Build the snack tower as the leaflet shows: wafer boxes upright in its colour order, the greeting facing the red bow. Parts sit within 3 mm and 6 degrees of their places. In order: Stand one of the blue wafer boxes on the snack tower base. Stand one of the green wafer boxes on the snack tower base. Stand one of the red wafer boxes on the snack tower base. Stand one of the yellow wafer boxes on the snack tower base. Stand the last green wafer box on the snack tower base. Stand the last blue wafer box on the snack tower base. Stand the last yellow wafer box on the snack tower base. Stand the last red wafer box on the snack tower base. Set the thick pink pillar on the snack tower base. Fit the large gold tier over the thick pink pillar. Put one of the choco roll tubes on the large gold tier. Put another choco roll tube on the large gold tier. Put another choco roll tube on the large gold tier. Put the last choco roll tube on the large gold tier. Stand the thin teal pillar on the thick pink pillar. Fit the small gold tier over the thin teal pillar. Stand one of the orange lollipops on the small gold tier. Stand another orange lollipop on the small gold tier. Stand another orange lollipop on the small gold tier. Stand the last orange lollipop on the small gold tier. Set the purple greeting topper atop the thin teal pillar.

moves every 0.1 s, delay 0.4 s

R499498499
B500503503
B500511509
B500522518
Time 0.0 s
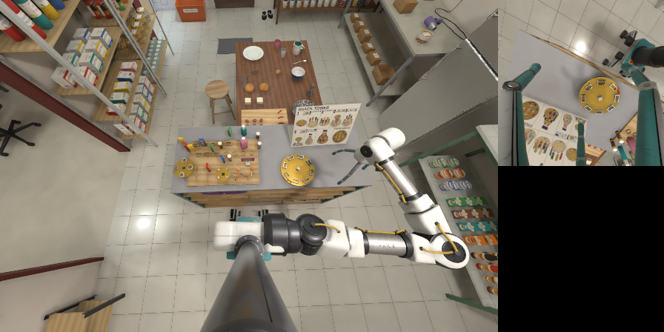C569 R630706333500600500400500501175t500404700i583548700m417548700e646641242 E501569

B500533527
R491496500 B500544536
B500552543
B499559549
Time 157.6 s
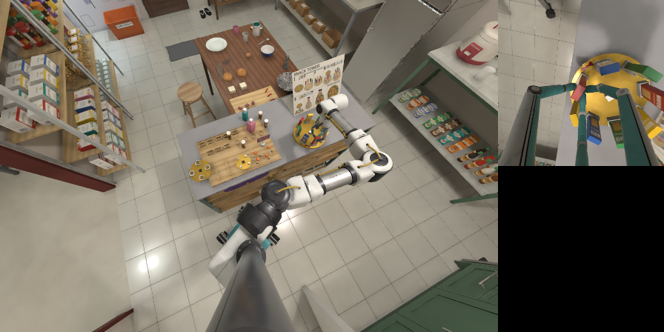C568 R612734398502600492491508599011t500484699i507508697m494508697e617644312 E450568

Rt500510497i497494498m503494498
Rt500503499i504498501m496498501
Rt500495500i512503502m488503502
Rt500492501i514504503m485504503
Rt500492500i513504502m487504502
Rt500496500i505502501m494502501
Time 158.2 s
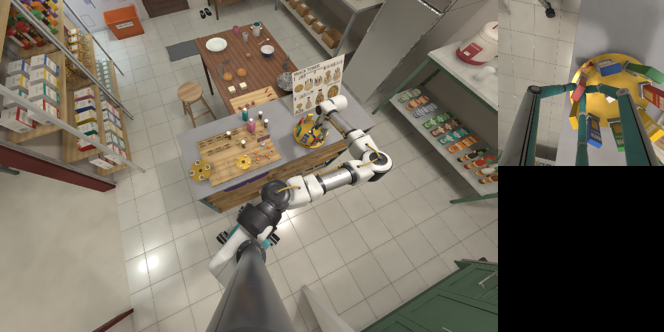C568 R612735398503600492491508599011t500484699i507508697m494508697e617644312 E450568

Rm499501500
Rt500501500i499500500m501500500
hold
hold
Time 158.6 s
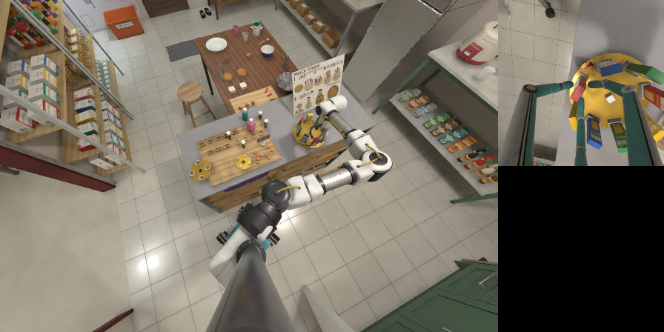C568 R612736398502600492491508599037t500475699i522512699m478512700e617644312 E450568

hold
R499487499
R496475500500499500500t500497500i502502500m497502500
R485464503500497500500t500491500i507504500m493504500e498497506
R470462507500494500500t500486500i512507500m488507500e496498512
R453468512500491501500t500489500i511506500m490506500e494501518
R443477515501489501500t500494500
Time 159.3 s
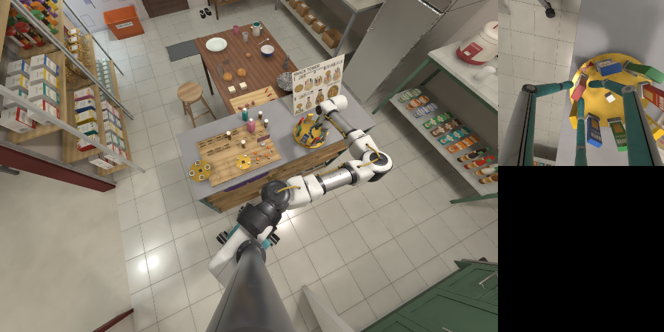C568 R612734398503600492491508599036t500476699i521512699m479512700e617644312 E450568

R437485516501488501500
R435490517501488501500
R434493517501487502500e485507536
R434494517501487502500
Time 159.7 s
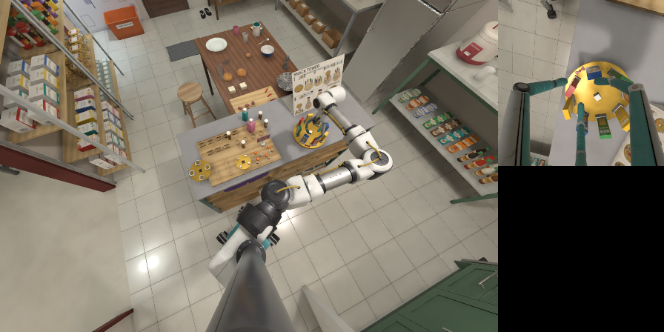C568 R602723401503600493484507598064t500461699i533519699m467519700e616643313 E450568

R434494517501487502500
R434494517501487501500
R434494517501487501500
R434494517501487501500
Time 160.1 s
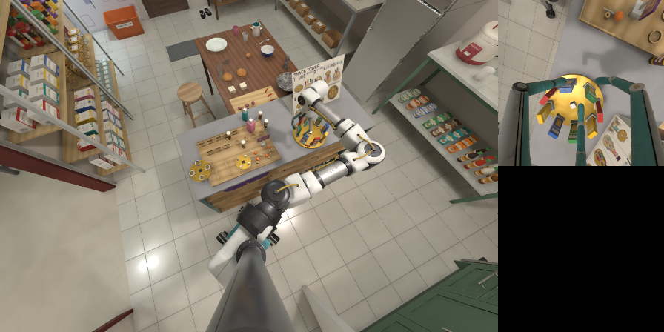C568 R581720407502600495469506595067t500460699i535520699m466520700e613643322 E450568

R435494517501488501500
R435494516501488502500e469510540
R435494516502487501500
R435493516502487501500
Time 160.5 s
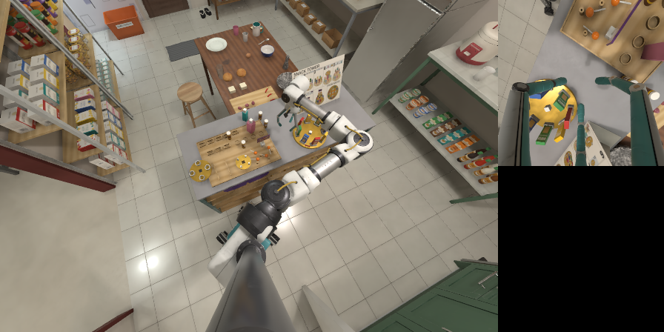C568 R559718413502600496455505589067t500460699i535520699m466520700e607645335 E450568

R435493516502487501500
R435494516502487501500
R437496516501487501500
R440498515501488501500
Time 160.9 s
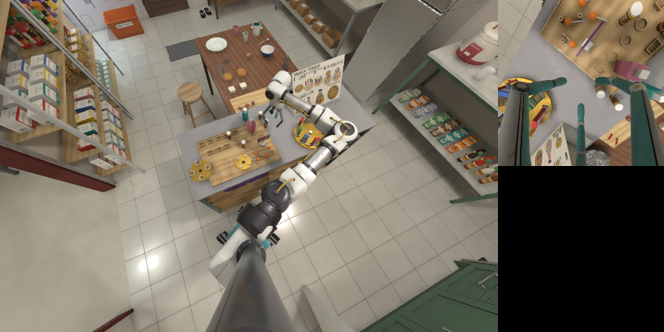C568 R537716419501600497442503582067t500460699i535520699m466520700e597647348 E450568

R452503511501491501500
R466507507502494501500
R482506503
R493503500501498501500
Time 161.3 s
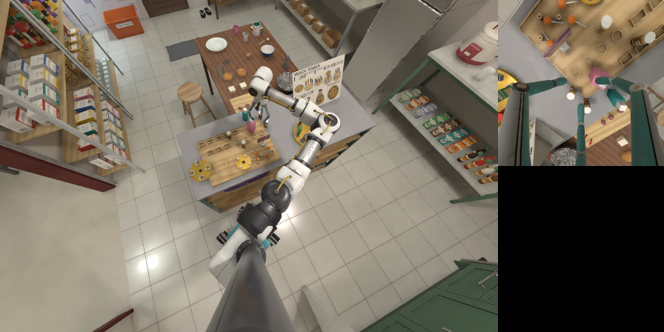C568 R516715425501600499431501572067t500460699i535520699m466520700e583649360 E450568

hold
hold
hold
hold
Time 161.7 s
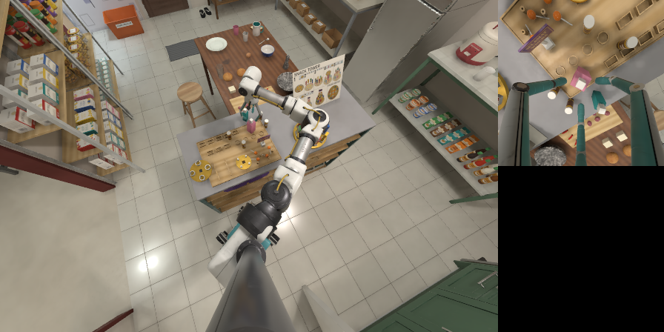C568 R505717428500600500426500567067t500460699i535520699m466520700e574651366 E450568

hold
R501498498
R502498497
hold
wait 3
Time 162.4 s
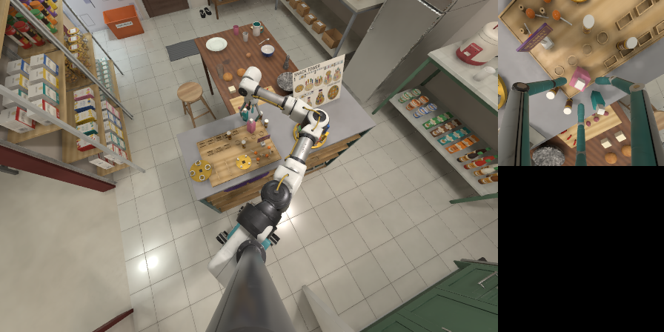C568 R505718428500600500425500566067t500460699i535520699m466520700e574651366 E450568

R499506498
R499514498500499500500
R499521498
R500523499
R500524499
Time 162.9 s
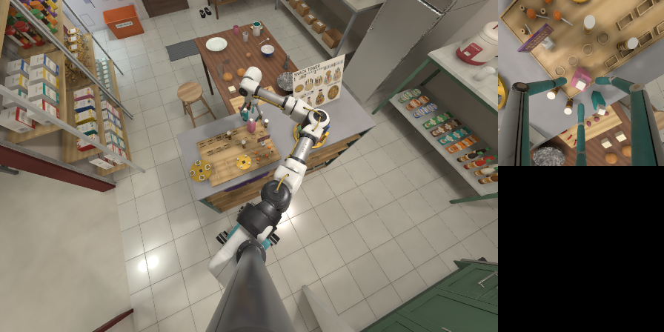C568 R505718427500600500425500566067t500460699i535520699m466520700e574651366 E450568

R500524499
R500524498
R500523498
R500522498
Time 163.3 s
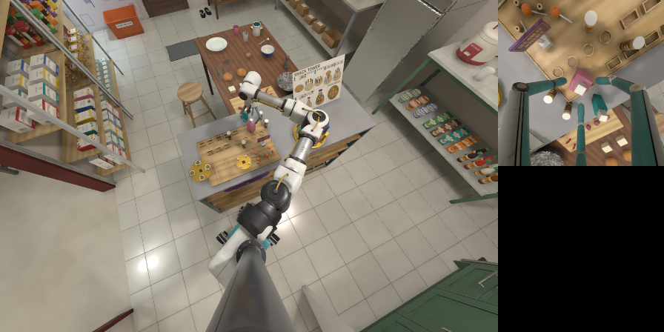C568 R505725427500600500425500566067t500460699i535520699m466520700e574652366 E450568

R500520498
R500513498
hold
hold
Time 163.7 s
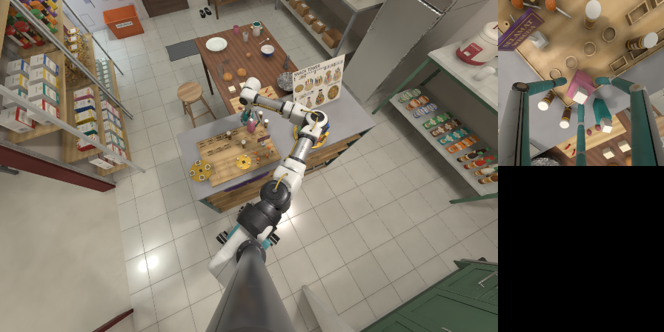C568 R505733427500600500425500566067t500460699i535520699m466520700e574653366 E450568

Rt500503500i498499500m503498500
Rt500505500i496498500m505497500
Rt500505500i496497500
Rt500505500i496497500m505497500
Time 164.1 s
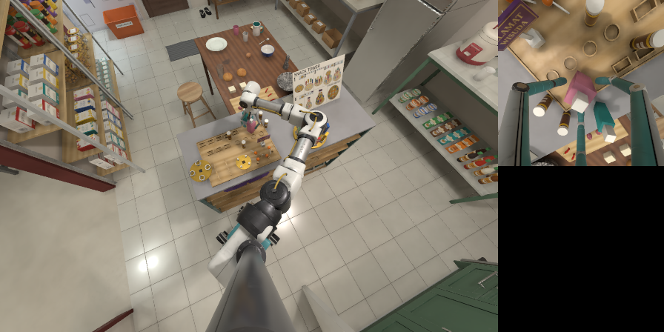C568 R505738427500600500425500566067t500460699i535520699m466520700e574654366 E450568

Rt500505500i496497500m505497500
Rt500505500i495498500m505497500
Rt500505500i495498500m505497500
Rt500505500i499500500m501500500
Rt500501500i498499499m503499499
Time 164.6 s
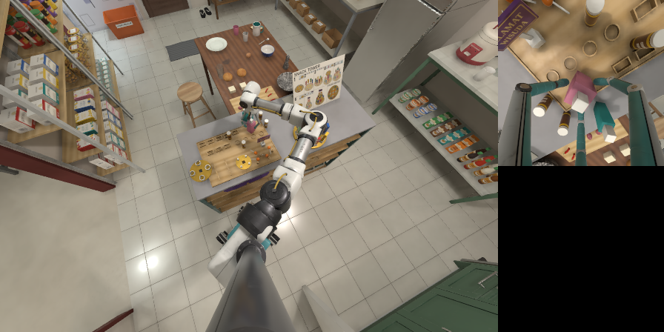C568 R505738427500600500425500566055t500466699i530517700m471517700e574654366 E450568

Rt500504499i492496498m509495498
R500499499t500508498i486492497m515491496
Rt500511497i484491496m516491495
Ri485492496
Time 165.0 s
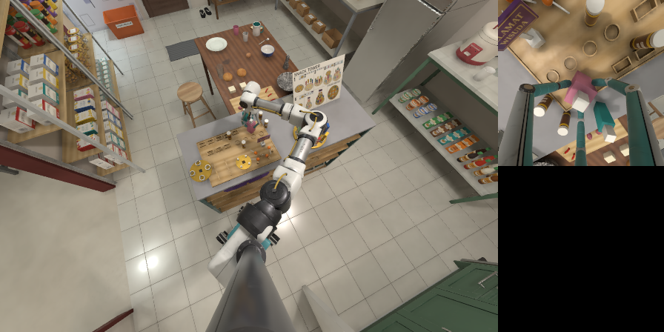C568 R505738427500600500425500566048t500472700i528516700m473515700e574654366 E450568

Ri485493496
hold
hold
R501486498
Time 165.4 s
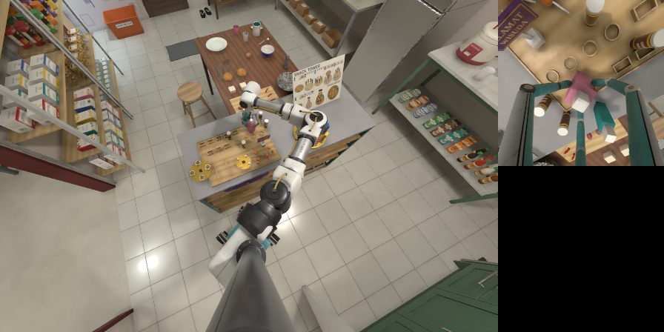C568 R505738427500600500425500566045t500473699i527514699m475514700e574654366 E450568

R503473498
R510457498500499500500
R520449496500498500500
R534450495500496500500
R547456494500494500500
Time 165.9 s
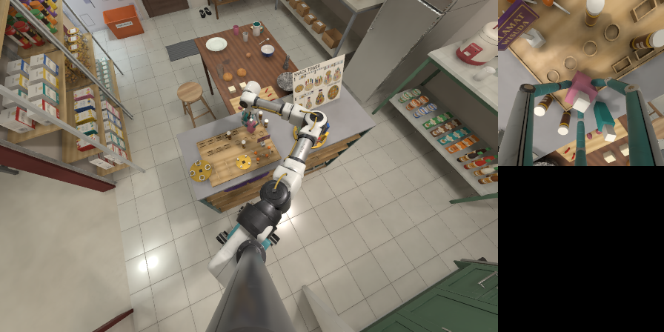C568 R505736427500600500425500566045t500473699i527515699m475514700e574654366 E450568

R557467494500493500500i484493496m516493496
R563476494500493500500e534492474
R566483494500493500500e534495472
R567486493499492500500
